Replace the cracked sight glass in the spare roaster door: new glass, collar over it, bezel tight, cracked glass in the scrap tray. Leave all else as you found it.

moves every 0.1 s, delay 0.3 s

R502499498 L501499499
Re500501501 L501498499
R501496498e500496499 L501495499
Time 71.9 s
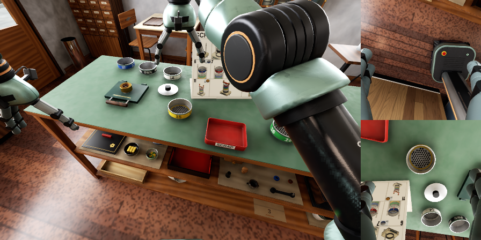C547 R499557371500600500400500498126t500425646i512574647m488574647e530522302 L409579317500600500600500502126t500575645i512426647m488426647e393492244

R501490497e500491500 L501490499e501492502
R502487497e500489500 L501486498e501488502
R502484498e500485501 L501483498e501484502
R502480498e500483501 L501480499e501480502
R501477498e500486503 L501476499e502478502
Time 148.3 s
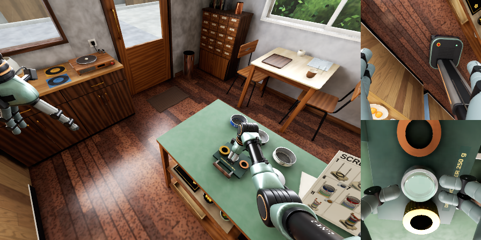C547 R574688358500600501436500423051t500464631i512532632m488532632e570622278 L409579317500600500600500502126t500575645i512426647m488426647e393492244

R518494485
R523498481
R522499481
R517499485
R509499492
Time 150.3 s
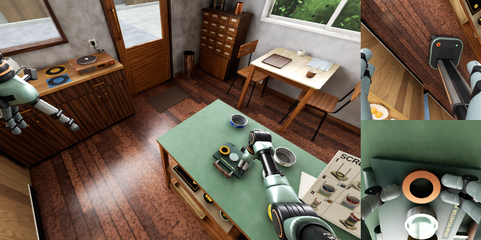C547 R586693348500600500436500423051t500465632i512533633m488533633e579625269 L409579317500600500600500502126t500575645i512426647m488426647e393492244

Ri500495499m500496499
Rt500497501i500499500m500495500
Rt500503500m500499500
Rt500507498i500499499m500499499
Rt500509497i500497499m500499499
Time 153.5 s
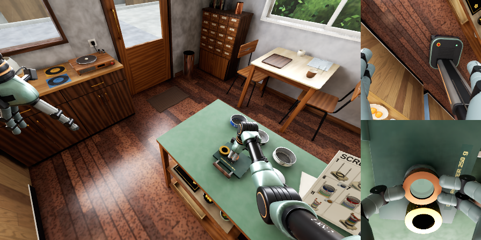C547 R575690359500600500436500423040t500471630i512530631m488528630e570621280 L409579317500600500600500502126t500575645i512426647m488426647e393492244

Rt500499500i500501500m500501500
Rt500498500i500502500m500502500
Rt500497500i500504502m500504500
Rt500497501i500504503m500504502
Rt500497501
Rt500497501i500501500
R500497499t500498501i500499499
R500489499
R500480499
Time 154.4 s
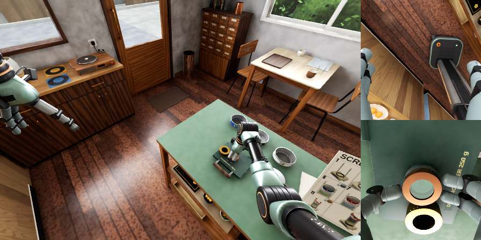C547 R575690358500600500436500423050t500467631i512534633m488533632e570621279 L409579317500600500600500502126t500575645i512426647m488426647e393492244

R501477499
R501480499
R500488499
hold
hold
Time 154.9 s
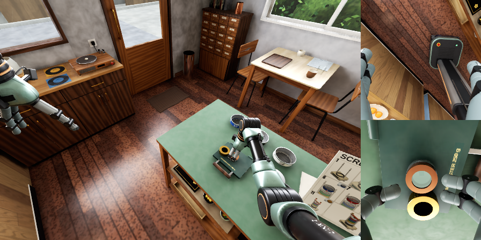C547 R575681358500600500436500423050t500466632i512533632m488533632e571621279 L409579317500600500600500502126t500575645i512426647m488426647e393492244

hold
Rt500498502i500502502m500502502
Rt500491508i500511509m500511509
Rt500478514i500525514m500525514
Rt500467512i500532512m500532512
Rt500473506i500527505m500527505
Rt500481500m500515501
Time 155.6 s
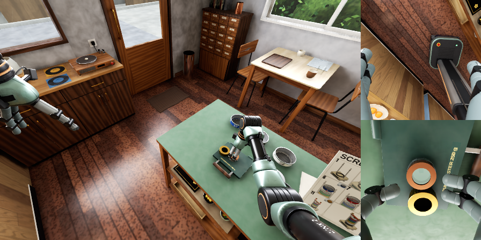C547 R574680358500600500436500423064t500460637i512541639m488540638e571621279 L409579317500600500600500502126t500575645i512426647m488426647e393492244

Ri500507499m500507499
Rm500503500
Ri500501500
R499499500t500509500i500490500m500491500
R496499503t500512500i500487500m500488500
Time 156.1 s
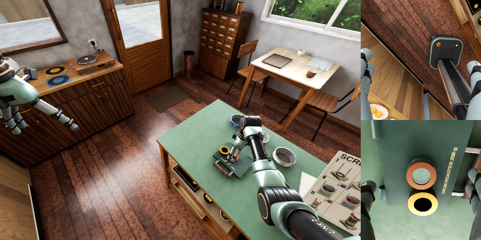C547 R574680358500600500436500423126t500425646i512574646m488573647e571621279 L409579317500600500600500502126t500575645i512426647m488426647e393492244

R494500505t500511500i500488500m500489500
R493500505t500508499i500489499m500490499
R492500505t500507500i500488500m500489500
R492500505t500506500i500488500m500489500
R493500505t500506500i500487500m500488500
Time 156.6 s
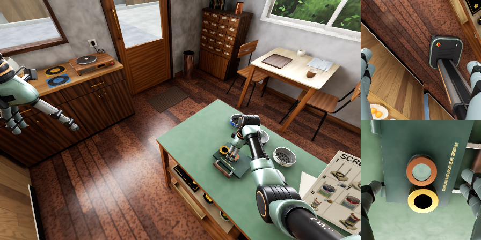C547 R573680360500600500436500423107t500437646i512561647m488562647e569620281 L409579317500600500600500502126t500575645i512426647m488426647e393492244

R493500504t500507500i500495500m500489500
R493499505t500508500i500495500m500496500
R493500505t500508500i500496500m500496500
R493500505t500509500m500497500
R493500505t500504500i500494500m500493500
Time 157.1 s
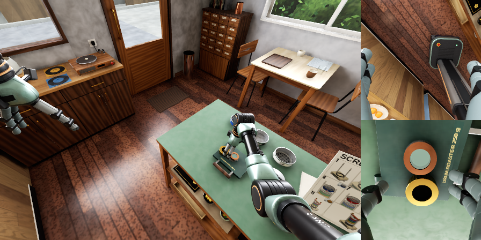C547 R568681364500600500436500423079t500449646i512545646m488544647e566618284 L409579317500600500600500502126t500575645i512426647m488426647e393492244

R493500504501499500500t500499500i500499500m500498500
R494502503t500502500
R496505503
R498509502
R499512500m500501500
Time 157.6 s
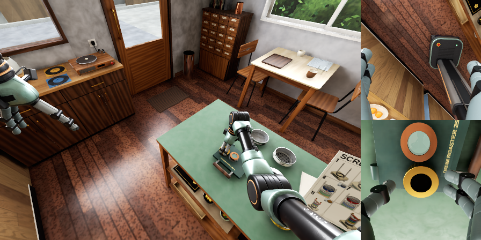C547 R564682366500600500437500423069t500454646i512540646m488540647e563616287 L409579317500600500600500502126t500575645i512426647m488426647e393492244

R500513499
R501510499
hold
hold
Rt500504500i500496500m500496500
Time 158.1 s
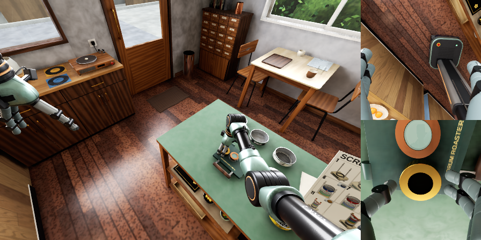C547 R563688368500600500437500423067t500457646i512541646m488541647e562614289 L409579317500600500600500502126t500575645i512426647m488426647e393492244

Rt500512500i500489500m500489500
Rt500508499i500494500m500494500
Rt500502500i500498500m500498500
Rt500503500i500498500m500498500
Rt500516497i500488498m500488498
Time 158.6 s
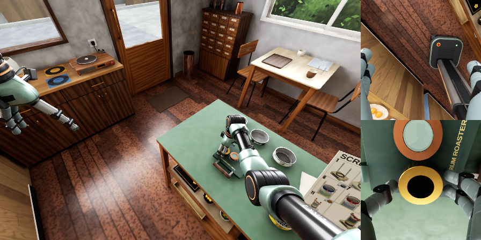C547 R563688368500600500437500423055t500464646i512535647m488535647e563614289 L409579317500600500600500502126t500575645i512426647m488426647e393492244

Rt500528491i500478495m500479495
Rt500533488i500474493m500474493
Rt500531488m500476493
Rt500530489m500475493
Rt500529490m500476493
Rt500528491i500476494m500476494
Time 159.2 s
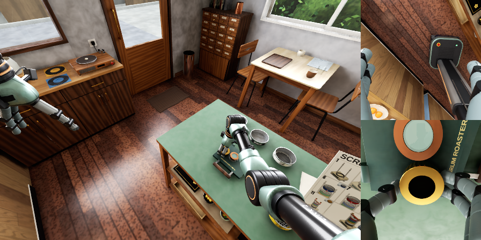C547 R563688368500600500437500423049t500467645i512534646m488533647e562614289 L409579317500600500600500502126t500575645i512426647m488426647e393492244

Rt500527491m500477494
R500497499
R500488499
R500479499
R502478497
R506481494
R512489489t500526492i500477494m500478494
R518495486
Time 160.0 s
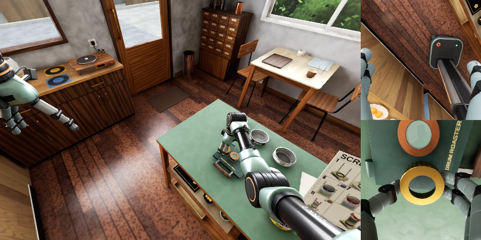C547 R563682367500600501437500423049t500467645i512534646m488533647e563615287 L409579317500600500600500502126t500575645i512426647m488426647e393492243

R522498482
R522499482
R515502487
R509504492
R504502496
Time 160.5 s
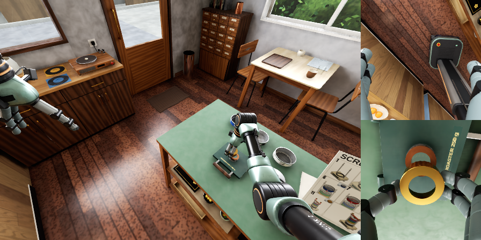C547 R572679360500600501437500423049t500467645i512534646m488533647e569621280 L409579317500600500600500502126t500575645i512426647m488426647e393492244

hold
hold
hold
R500503499
R500506499
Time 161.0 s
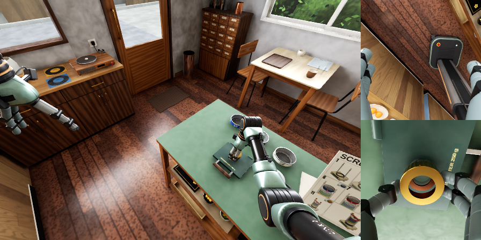C547 R575681358500600500437500423049t500467645i512534646m488533647e571622278 L409579317500600500600500502126t500575645i512426647m488426647e393492244

R500507499
R500506500
R500506499
R500505499
R501503498
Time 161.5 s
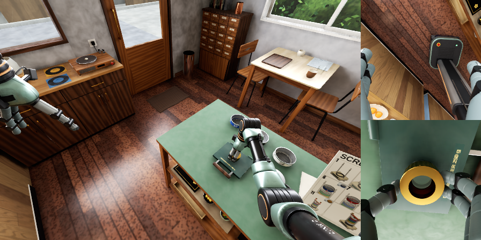C547 R575684358500600500437500423049t500467645i512534646m488533647e571621278 L409579317500600500600500502126t500575645i512426647m488426647e393492244

R500500499
hold
hold
R500500500500524499500
R500500499500547499500
R500500499501555500500
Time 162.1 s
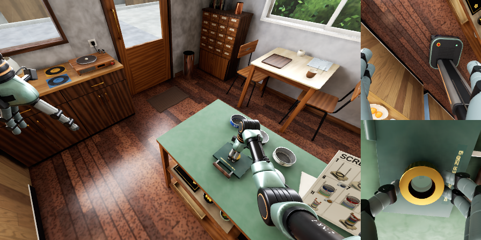C547 R575686358500600500437500423049t500467645i512534646m488532646e571621279 L409579317500600500600500502126t500575645i512426647m488426647e393492244

R500501500501555500500
R500500500500555500500
R499500500500555500500
R499500500501556500500
R499500500501555500500
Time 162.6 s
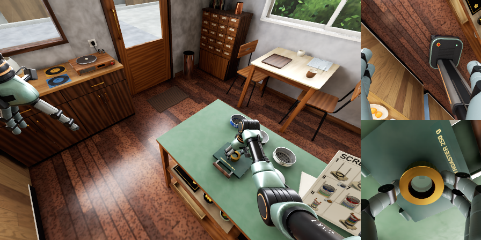C547 R575686359500600500400500497049t500467645i512533646m488532646e570621279 L409579317500600500600500502126t500575645i512426647m488426647e393492244

R499500500500555500500t500528491
R499500501500554500500
R499500501501556500500
R499500501501555500500
R499500501500556500500t500530490i500478494m500479494
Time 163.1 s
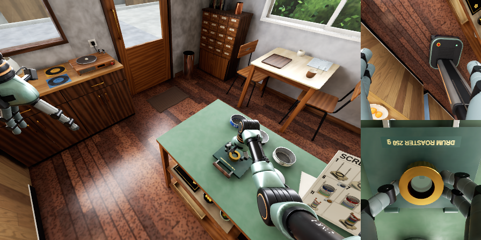C547 R575686358501600500448501585049t500466645i512533646m488532646e570621279 L408579317500600500600500502126t500575645i512426647m488426647e393492244

R499500501500556500500
R499500501501555500500
R499500502501555500500
R500500502501554500500
R500500502501555500500
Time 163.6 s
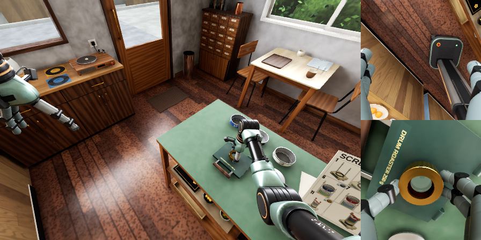C547 R575686358501600499548500588049t500466645i512532646m488531646e570621279 L409579317500600500600500502126t500575645i512426647m488426647e393492245

R500500502501555500500
R500500502501555500500
R500500502501556500500
R501500502501555500500
R501500502501556500500
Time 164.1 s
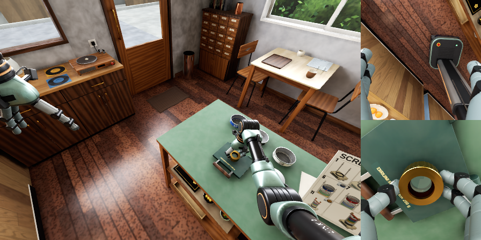C547 R575686358500600499600500505049t500466645i512533646m488532646e571621280 L409579317500600500600500502126t500575645i512426647m488426647e393492245

R501500502500555500500t500523494i500482496m500482496
R501500501500556500500t500508498i500494499m500494499
R501500501500552500500t500499500i500501500m500501500
R501500500501532499500t500498500i500501500m500502500
R501500500501511499500t500496500i500502500m500502500
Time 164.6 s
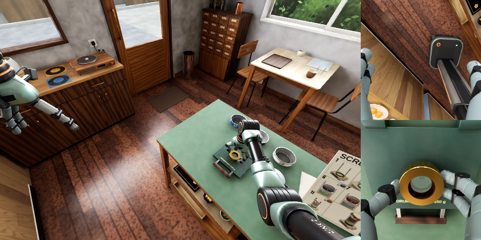C547 R575686358500600500545500411050t500467645i512534646m488533646e571621279 L409579317500600500600500502126t500575645i512426647m488426647e393492245

R501500500500502500500t500496500i500503500m500503500
Rt500494500i500505500m500505500
Rt500496500i500505500m500505500
R501499498500496500500i500502500m500503500
R500499498500478500500m500501500
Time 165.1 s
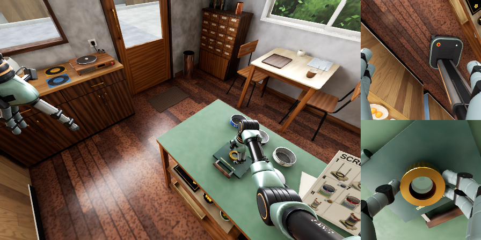C547 R575686359500600500518500402058t500462645i512538646m488537646e570621279 L409579317500600500600500502126t500575645i512426647m488426647e393492244

R500499498500459500500i500499501
R500499498500450500500
R500499498500448500500
R500499499500448500500
R500498499500449500500
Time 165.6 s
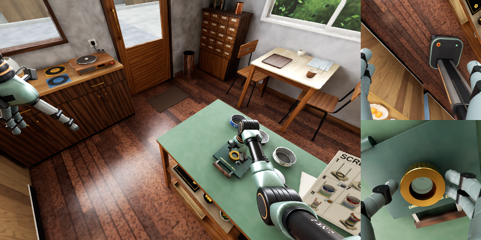C547 R575686358500600500556500417064t500459645i512541646m488540646e570621279 L409579317500600500600500502126t500575645i512426647m488426647e393492244

R500498499500449500500
R500499498500449500500
R500499498499447500500
R500499499499449500500
R500499500500448500500
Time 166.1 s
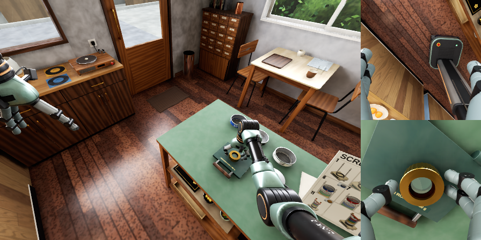C547 R575686358501600500600499500064t500459645i512540647m488540646e570622278 L409579317500600500600500502126t500575645i512426647m488426647e393492244

R500499499500449500500
R500499499500449500500
R501499499500449501500
R501499499500448501500
R501499499500449500500
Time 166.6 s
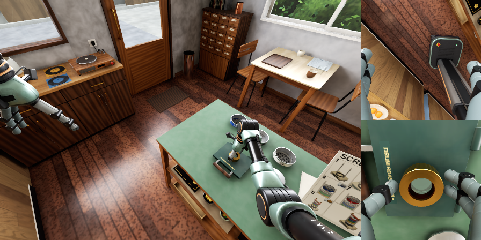C547 R574686358501600500556500583064t500459645i512540647m488540646e570622278 L409579317500600500600500502126t500575645i512426647m488426647e393492244

R500499499500448500500
R500499499500448500500
R500499499500449500500
R500499499500449500500
R501499498500449500500
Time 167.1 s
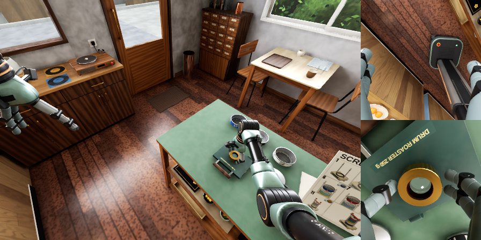C547 R574686358500600500463500593064t500459645i512540647m488540646e570622278 L409579317500600500600500502126t500575645i512426647m488426647e393492244

R501499498500449500500
R501500499500449499500
R500500499500448499500
R500499499500448500500
R500499499499448500500t500504501i500496500m500496501
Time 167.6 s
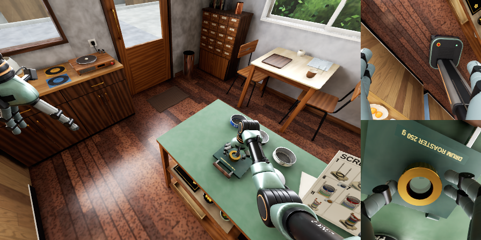C547 R575686358500600500402500521064t500459645i512540647m488540646e570622278 L409579317500600500600500502126t500575645i512426647m488426647e393492244

R501499499499448500500t500505501i500490500m500490501
R500499499500453500500t500505500i500495500m500494500
R500499499501471500500t500505500i500495500m500495500
R500499499t500506499i500496499m500496499
R500499499500502500500t500518496i500486497m500487497
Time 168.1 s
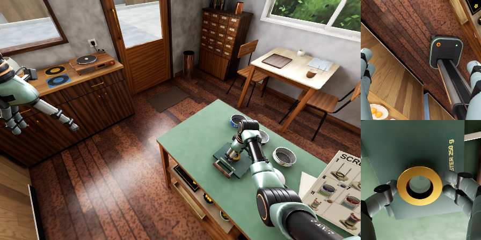C547 R575686358500600500427500431055t500463646i512535647m488535647e570622278 L409579317500600500600500502126t500575645i512426647m488426647e393492244

R500499499500510500500t500530491i500477494m500478494
R500499499500528500500t500533488i500475493m500475493
R500499499500546500500t500534488i500474492m500475493
R500499498500554500500t500533488
R499499498501555500500t500532489i500475493m500476493
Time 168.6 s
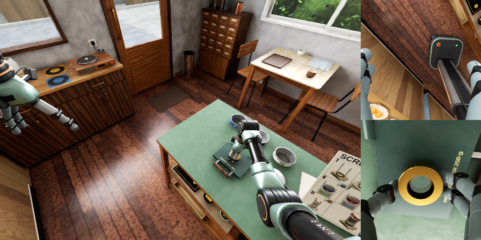C547 R574686358501600500425501433049t500465645i512532646m488532646e570622278 L409579317500600500600500502126t500575645i512426647m488426647e393492244

R499499498501555500500t500531489
R499499498500556500500
R499499498500556501500t500531490i500476494m500477494
R499499498500556500500
R498499499500555500500
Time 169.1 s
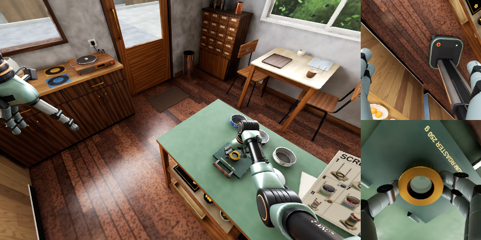C547 R575686358501600501402501519049t500465645i512532646m488531646e570622278 L408579317500600500600500502126t500575645i512426647m488426647e393492244

R498499499501555500500t500530490
R498499499501554500500i500477494
R498499499500555500500m500478494
R498499499500554500500
R498499499501555500500
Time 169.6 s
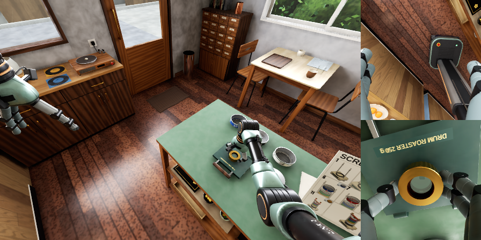C547 R575686358501600500468500595049t500465645i512532646m488532646e570622278 L408579317500600500600500502126t500575645i512426647m488426647e393492244

R498499500501554501500
R498499500501556501500
R498499500500556500500
R498499500500555500500
R499499500501554500500
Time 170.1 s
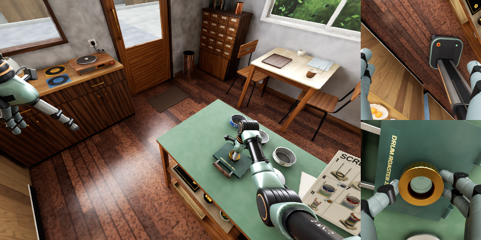C547 R575686358500600500565500576049t500466645i512532646m488532646e570622279 L408579317500600500600500502126t500575645i512426647m488426647e393492244

R499499500501555500500
R499499500501555500500
R499499501501555500500
R499499500500555500500
R500499500500555500500t500522494i500482496m500483496
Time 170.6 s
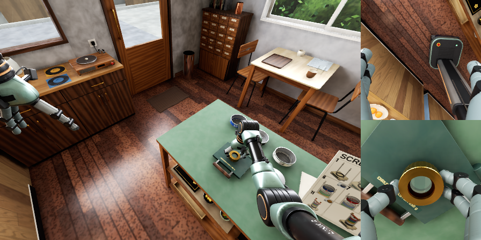C547 R575687358500600500598500483049t500466645i512532647m488532646e570622278 L409579317500600500600500502126t500575645i512426647m488426647e393492244

R500499500501554500500t500508499i500494499m500494499
R500499500501551500500t500499500i500501500m500501500
R500499499500533500500t500498500i500502500m500502500
R500499499500511500500t500497500i500503500m500503500
Rt500496500i500504500m500504500
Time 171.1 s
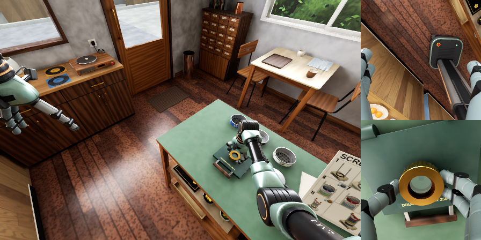C547 R574687358500600500536500407051t500465645i512533647m488533646e570622278 L409579317500600500600500502126t500575645i512426647m488426647e393492244

Rt500495500i500506500m500505500
Rt500497500i500504500
R501499499500496500500
R501499499500478500500
R501498499500459500500
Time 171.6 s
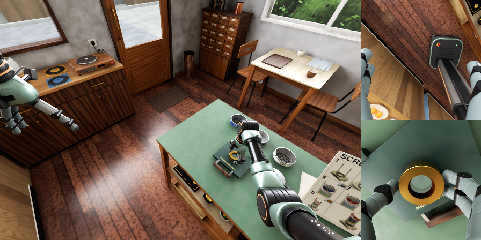C547 R574687358500600500518500402062t500460645i512539647m488538646e570622278 L409579317500600500600500502126t500575645i512426647m488426647e393492244

R500498499500450500500
R500499499500450500500
R500499499500449500500
R501499499500448500500
R501499499500448500500
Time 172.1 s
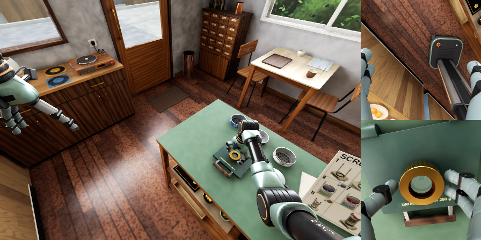C547 R574686358500600500571500430063t500459645i512540647m488539646e570622278 L409579317500600500600500502126t500575645i512426647m488426647e393492244

R500499499500449500500
R500499499500449500500
R500499499499449500500
R501499499499450500500
R500499499500448500500
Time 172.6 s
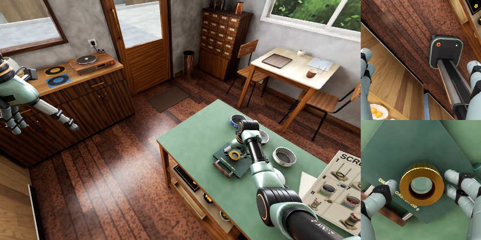C547 R574686358500600500598500520063t500459645i512540647m488539646e570622278 L409579317500600500600500502126t500575645i512426647m488426647e393492244

R500499499500448500500
R500499499500448500500
R501499499500449500500
R501499499500448500500
R501499499500448500500
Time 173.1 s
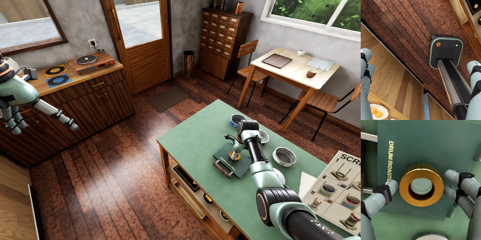C547 R574686358501600500539500592063t500459645i512540647m488539646e570622278 L409579317500600500600500502126t500575645i512426647m488426647e393492244

R500499499499448500500
R500499499499448500500
R500499499500449500500
R501499499500448500500
R501499499500449500500
